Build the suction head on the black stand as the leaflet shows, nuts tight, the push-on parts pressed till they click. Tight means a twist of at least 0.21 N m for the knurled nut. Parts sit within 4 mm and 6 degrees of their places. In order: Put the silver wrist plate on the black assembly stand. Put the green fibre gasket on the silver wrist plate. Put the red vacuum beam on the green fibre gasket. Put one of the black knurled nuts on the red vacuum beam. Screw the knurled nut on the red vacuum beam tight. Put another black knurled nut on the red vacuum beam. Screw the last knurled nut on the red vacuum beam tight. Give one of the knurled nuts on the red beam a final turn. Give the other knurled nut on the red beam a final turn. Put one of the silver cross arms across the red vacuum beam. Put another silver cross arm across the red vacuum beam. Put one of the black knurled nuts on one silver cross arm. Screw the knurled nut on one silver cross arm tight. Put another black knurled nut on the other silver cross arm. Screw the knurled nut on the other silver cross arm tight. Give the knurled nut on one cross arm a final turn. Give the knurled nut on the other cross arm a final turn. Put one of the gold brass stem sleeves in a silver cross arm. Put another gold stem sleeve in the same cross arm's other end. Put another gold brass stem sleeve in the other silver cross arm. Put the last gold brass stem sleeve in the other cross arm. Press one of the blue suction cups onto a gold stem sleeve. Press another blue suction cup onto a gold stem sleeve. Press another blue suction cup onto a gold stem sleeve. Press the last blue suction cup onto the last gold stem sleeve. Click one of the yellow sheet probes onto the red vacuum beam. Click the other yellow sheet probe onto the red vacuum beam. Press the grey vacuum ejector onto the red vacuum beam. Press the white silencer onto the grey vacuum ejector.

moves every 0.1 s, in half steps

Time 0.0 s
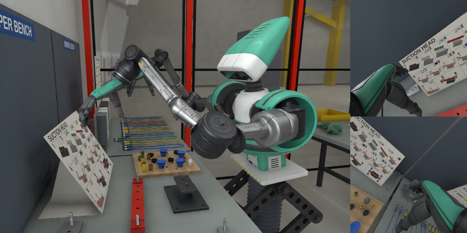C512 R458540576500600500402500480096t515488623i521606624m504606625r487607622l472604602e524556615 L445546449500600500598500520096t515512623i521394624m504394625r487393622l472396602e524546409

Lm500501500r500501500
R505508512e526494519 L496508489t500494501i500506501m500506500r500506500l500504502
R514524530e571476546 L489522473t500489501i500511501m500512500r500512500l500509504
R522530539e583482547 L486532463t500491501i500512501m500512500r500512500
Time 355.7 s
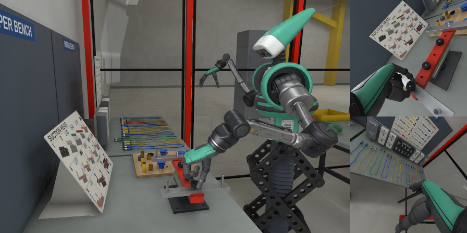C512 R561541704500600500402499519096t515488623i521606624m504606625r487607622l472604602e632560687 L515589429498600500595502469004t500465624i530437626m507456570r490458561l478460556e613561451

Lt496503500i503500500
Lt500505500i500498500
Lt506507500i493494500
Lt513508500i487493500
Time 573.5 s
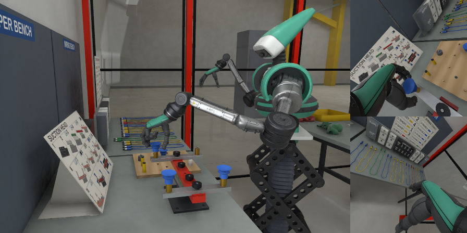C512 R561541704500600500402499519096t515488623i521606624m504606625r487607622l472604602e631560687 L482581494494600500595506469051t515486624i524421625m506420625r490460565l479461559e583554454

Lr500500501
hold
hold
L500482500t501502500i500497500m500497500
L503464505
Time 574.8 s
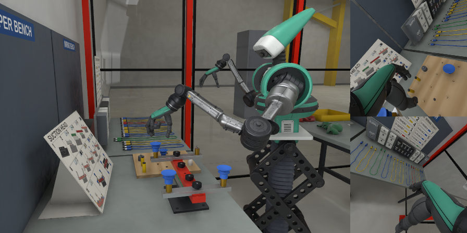C512 R561541704500600500402499519096t515488623i521606624m504606625r487607622l472604602e631560687 L484579528497600500595502469056t515488624i524418625m507417625r490460566l479461560e570561468

L506544593501500498500
L505546592500498497500
L505550592
L505554589501500498500
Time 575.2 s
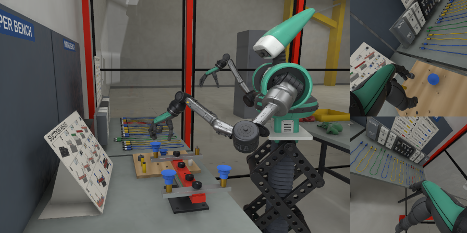C512 R561541704500600500402499519096t515488623i521606624m504606625r487607622l472604602e631560687 L486590548499600500595501470056t515488624i524418625m507417625r490460566l479461560e565567480

L505558582501500498500
L504560571500500497500
L503554549
L503544528
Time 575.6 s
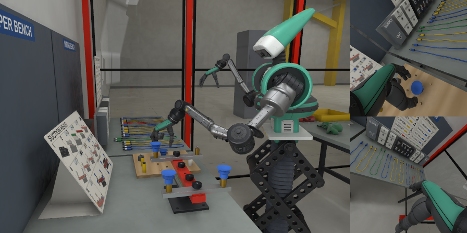C512 R561541704500600500402499519096t515488623i521606624m504606625r487607622l472604602e631560687 L487601561501600500595499470056t515488624i524418625m507417625r490460566l479461560e563572490

L501524511
L502508504
hold
hold
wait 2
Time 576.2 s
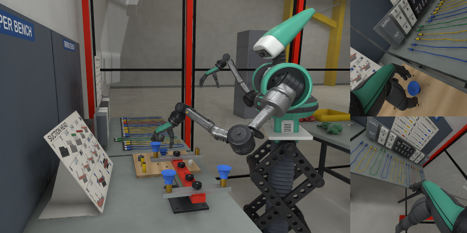C512 R561541704500600500402499519096t515488623i521606624m504606625r487607622l472604602e631560687 L487603562501600500595499469056t515488624i524418625m507417625r490460566l479461560e564574491

hold
L498512499
L498526499
L498534499
L498530499
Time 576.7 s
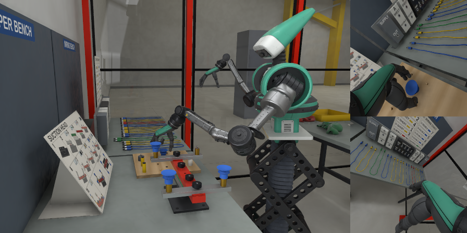C512 R561541704500600500402499519096t515488623i521606624m504606625r487607622l472604602e631560687 L486608562501600500595499469056t515488624i524418625m507417625r490460566l479461560e565575491

L500518500
hold
hold
hold
L501500498500500503500t500493500i500506500m500506500
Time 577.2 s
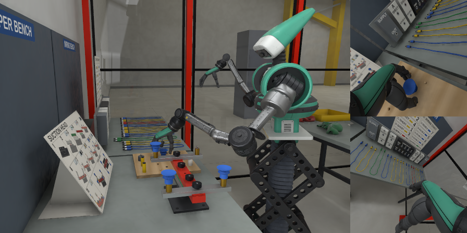C512 R561541704500600500402499519096t515488623i521606624m504606625r487607622l472604602e631560687 L486610562501600500595499469056t515488624i524418625m507417625r490460566l479461560e565575491

Lt500488500i500511500m500511500
Lt500488500i500512500m500512500
Lt500490500i500511500m500511500
Lt500499500i500502500m500501500
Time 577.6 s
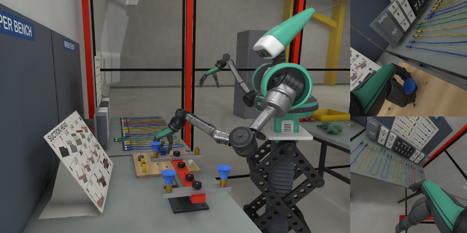C512 R561541704500600500402499519096t515488623i521606624m504606625r487607622l472604602e631560687 L487610562499600500595501469031t515476624i524430626m507431625r490460566l479461560e566576491

Lt500493499i499504499m499502499r500500498l500500498
L501496498t501485496i499507498m499505497r500500497
L506480492500502500500t502482495i499509498m500508497r500500497l501500497
L512460482500504500500t502482495i499511497m500509497r500500497
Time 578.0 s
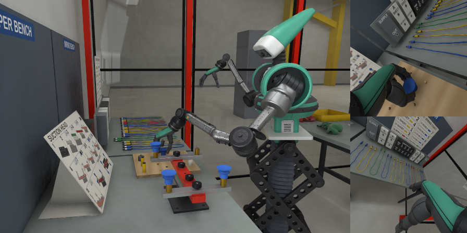C512 R561541704500600500402499519096t515488623i521606624m504606625r487607622l472604602e631560687 L487610561499600500595501469028t515474624i524430625m506432624r490460564l479461558e566575490

L527444458499512502500i499512497r500500497l501499497
L541436438499518502500r500500497
L549434424499522502500m500508498r500500497l500500498e532462410
L552438421499524502500r500499497l500500498e539452405
